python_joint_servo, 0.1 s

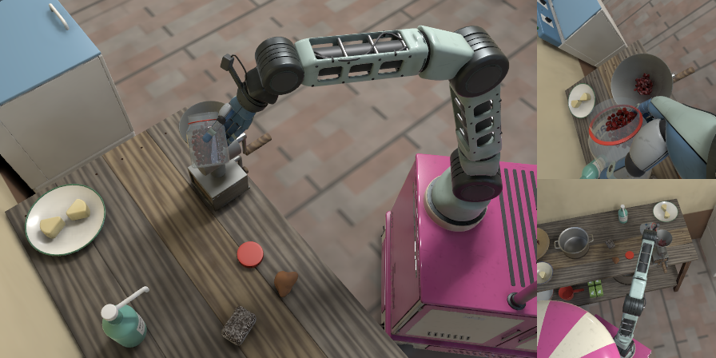R joints 0 16 21 70 -4 58 131, 950 145 363, 59 71 -38, 14 -56 -82, 74, tips 13 -2 105, 18 86 105, 3 82 106, -11 80 102, -23 81 90. Camera 751 694 1168, 7 -50 -86, -99 -12 -1
arm.servo_j([0.003, 0.279, 0.365, 1.217, -0.061, 1.012, 2.285])
arm.gripper.move(0.074)
arm.move_thumb(0.013, -0.002, 0.105)
arm.move_index(0.018, 0.086, 0.105)
arm.move_middle(0.003, 0.082, 0.106)
arm.move_ring(-0.011, 0.080, 0.102)
arm.move_little(-0.023, 0.081, 0.090)

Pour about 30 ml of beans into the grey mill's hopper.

arm.servo_j([-0.133, 0.332, 0.317, 1.118, -0.276, 1.085, 2.365])
arm.gripper.move(0.059)
arm.move_thumb(0.016, 0.051, 0.094)
arm.move_index(0.017, 0.059, 0.108)
arm.move_middle(0.003, 0.066, 0.105)
arm.move_ring(-0.010, 0.072, 0.102)
